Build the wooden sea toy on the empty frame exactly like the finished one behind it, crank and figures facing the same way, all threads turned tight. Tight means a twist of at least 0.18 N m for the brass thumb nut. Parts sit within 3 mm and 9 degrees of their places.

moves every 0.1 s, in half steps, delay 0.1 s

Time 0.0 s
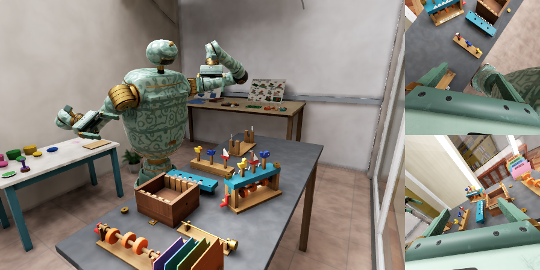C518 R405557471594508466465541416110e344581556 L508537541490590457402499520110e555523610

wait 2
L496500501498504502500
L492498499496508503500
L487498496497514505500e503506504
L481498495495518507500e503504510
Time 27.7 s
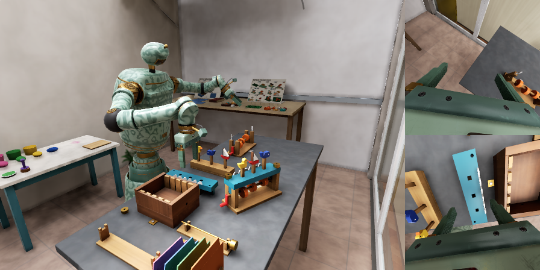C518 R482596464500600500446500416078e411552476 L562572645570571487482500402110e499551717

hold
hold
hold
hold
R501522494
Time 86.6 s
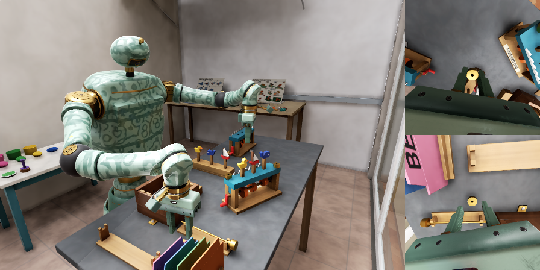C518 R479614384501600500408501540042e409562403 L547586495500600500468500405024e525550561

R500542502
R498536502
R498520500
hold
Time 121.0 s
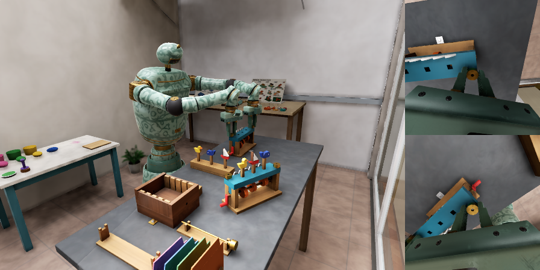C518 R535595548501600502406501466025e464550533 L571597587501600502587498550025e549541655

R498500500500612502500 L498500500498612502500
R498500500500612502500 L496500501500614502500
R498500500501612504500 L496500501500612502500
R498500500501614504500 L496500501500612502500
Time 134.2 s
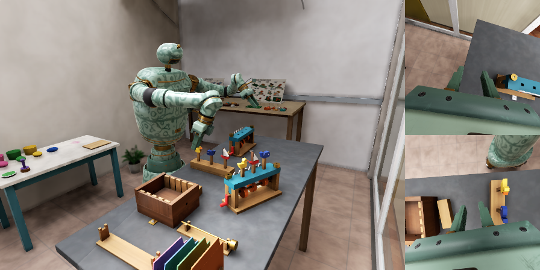C518 R486588486466593515540500592028e442535514 L587573628559575470451503413040e547559709

R425500444500464512500 L508492527491484493500
R420498451498462512500 L504496514495492497500
R415494458498462512500e430492476
R410492465496462513500e421484475
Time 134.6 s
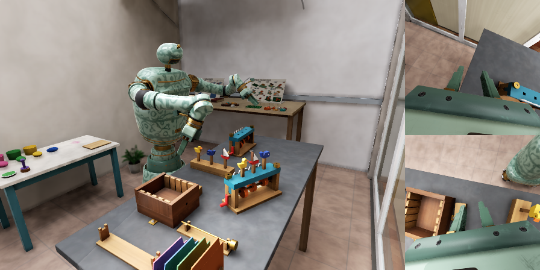C518 R470588475456590504514502599028e434537510 L588571632564571471459500409040e545558715

R408492469496462513500e414486480
R409492471496464513500
R409490471498464510500
R409492471498462512500 L498500500
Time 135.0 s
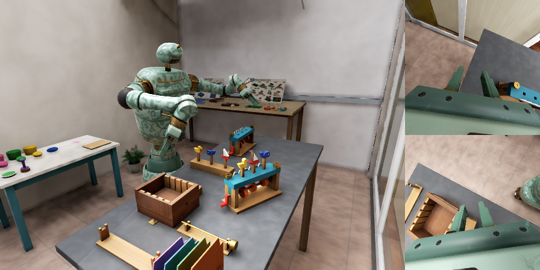C518 R451587468449585488486506599028e416535506 L588571632564571471459500409040e545558715

R411492471496462513500
R410492469496464513500
R410492469496464513500
R410492469496464513500
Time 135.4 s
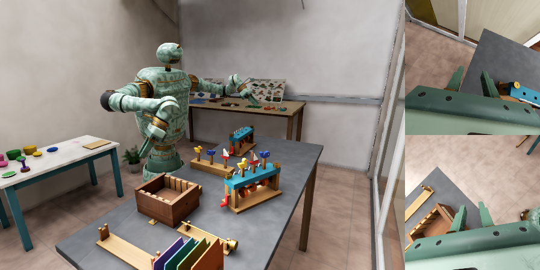C518 R434585463448581474463506593028e397537506 L588572632564571471459500409040e545558715

R411490471496462511500
R411492471498462510500
R413492471498462512500
R415492470496464513500
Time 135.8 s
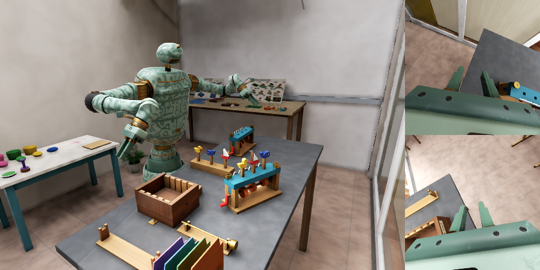C518 R413583456451575455436504577028e378538511 L588571632564571471459500409040e545558715

R421492471496466511500
R436492479497472509500
R456494486497480507500
R479498493499488504500
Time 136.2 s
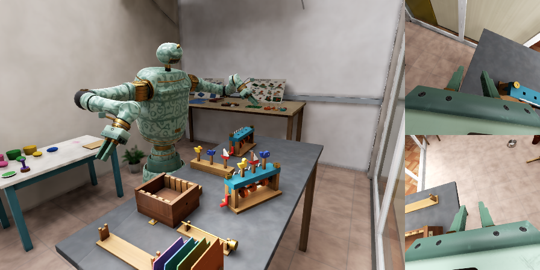C518 R398582451457570443421501561028e363536519 L588571632564571471459500409040e545558715

hold
R500500500
hold
B500501500
B502505500
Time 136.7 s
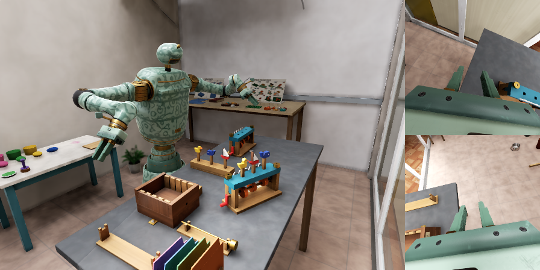C518 R397582450458569441419500558028e360535521 L588572632564571471459500409040e545558715

B505513500
B508522499
B511530499
B514537499
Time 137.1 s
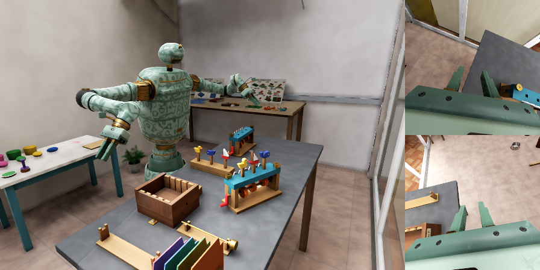C518 R399582452458569442419500558028e364535524 L590571634565571471459500409040e549558718

B516544499
B518551499
B521557499
B522561499
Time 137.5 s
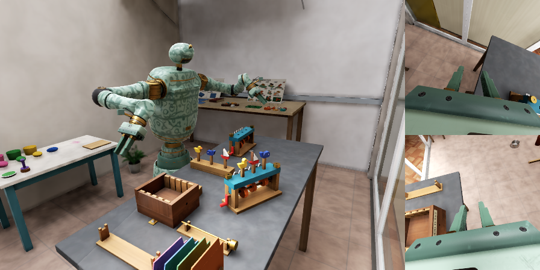C518 R415582464458569442419500558028e379535536 L607571645564571471459500409040e565558728

B524564499
B525567498
B525569498
B525569499
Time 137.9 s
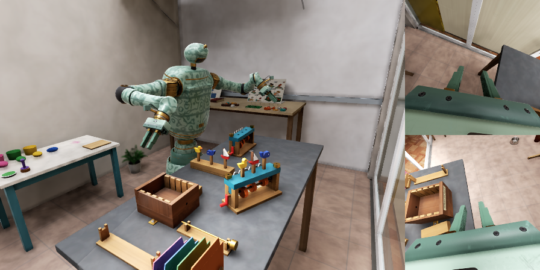C518 R438582480458569442419500559028e402535552 L631571661564571471458500409040e588558744

B525569499
B525566498
B523563498
B522560499
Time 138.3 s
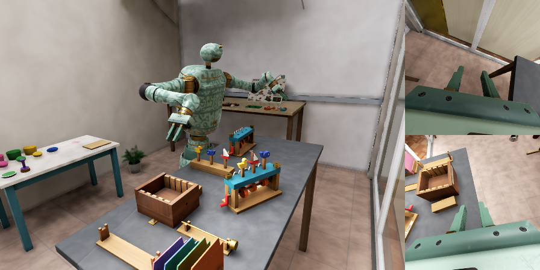C518 R459582496457569442419500559028e426535569 L653572675564571470458500409040e613558760

B520556499
B518550499
B516543499
B513536500
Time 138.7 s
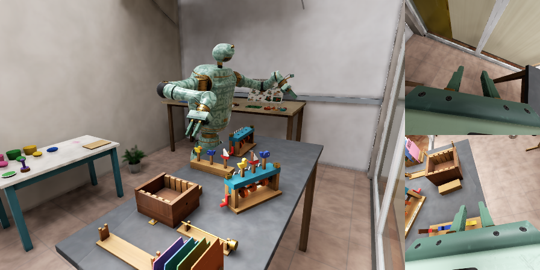C518 R480582510457569442420500559028e446535583 L674572689564571470457500409040e634558774

B511529500
B508520499
B504512499
hold
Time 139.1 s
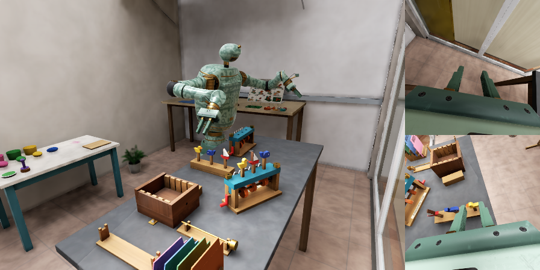C518 R493581519457569442420500560028e457535591 L687572698564571470457500410040e645558781

hold
hold
hold
hold
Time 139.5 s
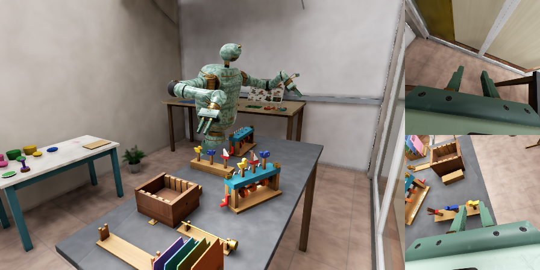C518 R493582520457569442420500560028e458535592 L688571699564571470457500410040e646558782

hold
hold
hold
R500516502
R503534504
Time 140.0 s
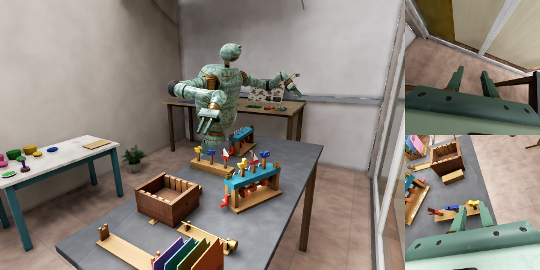C518 R494582520457569442420500560028e458535592 L688571698564571470457500410040e646558782

R505552503500502498500
R507558503
R505550503498502498500
R503536504
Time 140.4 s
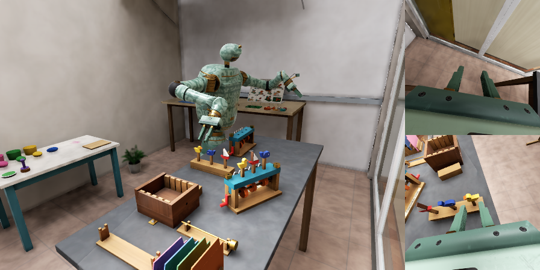C518 R495591520457569442420501560028e460536590 L688572698564571470457500410040e646558782

R502518502
hold
hold
hold
R490516489
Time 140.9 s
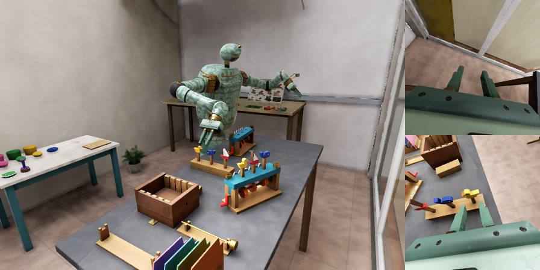C518 R495596520457569442421501561028e461537589 L688571699564571470457500410040e646558782

R480534477500498500500
R475542471
R477540471
R482536474
